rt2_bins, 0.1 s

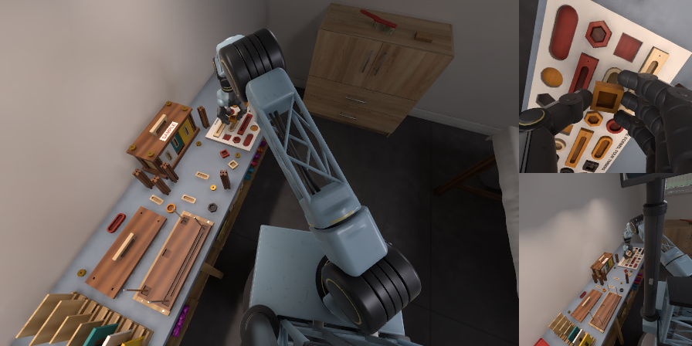R 765 460 890, 0 0 -100, -13 99 0, 35, tips 0 -29 176, 30 23 177, 0 29 179, -30 23 177. Base. Camera 5 213 1722, 48 7 -87, 14 -99 0

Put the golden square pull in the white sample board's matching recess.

0 148 118 122 129 128 123 221 128 128 128 128 128 128 128 128 128 128 128 128 128 128 128
